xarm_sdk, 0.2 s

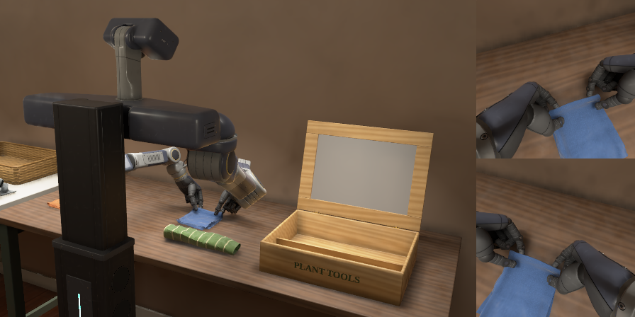R 636 78 847, -33 45 -83, 93 1 -37, 7, tips 15 31 124, 16 63 126, 6 43 70, -10 41 62, -22 41 55. L 636 175 848, -33 -45 -83, -93 -1 37, 8, tips 15 -30 124, 16 -62 126, 7 -44 70, -10 -41 62, -21 -40 56. Base. Camera -941 -811 1538, 86 44 -25, 46 -89 2
right.set_servo_cartesian([636.4, 78.4, 847.2, -155.8, -24.9, 79.6])
right.set_gripper_position(65)
right.move_thumb(15.4, 30.8, 124.2)
right.move_index(15.6, 63.4, 126.0)
right.move_middle(6.4, 43.0, 69.8)
right.move_ring(-10.0, 41.0, 62.4)
right.move_little(-21.5, 40.7, 54.6)
left.set_servo_cartesian([636.3, 175.0, 847.6, 155.8, -24.7, -78.9])
left.set_gripper_position(71)
left.move_thumb(15.5, -30.2, 124.0)
left.move_index(16.5, -62.2, 125.7)
left.move_middle(6.6, -44.2, 70.5)
left.move_ring(-9.7, -40.8, 62.3)
left.move_little(-21.3, -39.6, 56.5)
base.move(0.0, 0.0, 0.0)

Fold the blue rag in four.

right.set_servo_cartesian([640.9, 78.3, 849.1, -155.8, -24.9, 79.6])
right.set_gripper_position(193)
right.move_thumb(14.4, 21.8, 124.3)
right.move_index(14.6, 71.4, 125.0)
right.move_middle(6.4, 43.0, 71.8)
right.move_ring(-10.1, 40.9, 63.9)
right.move_little(-21.3, 40.0, 56.6)
left.set_servo_cartesian([640.6, 174.8, 849.5, 155.9, -24.8, -79.0])
left.set_gripper_position(194)
left.move_thumb(14.4, -22.2, 124.0)
left.move_index(14.5, -72.2, 124.7)
left.move_middle(6.6, -43.9, 73.6)
left.move_ring(-9.7, -40.8, 64.3)
left.move_little(-21.3, -39.6, 58.5)
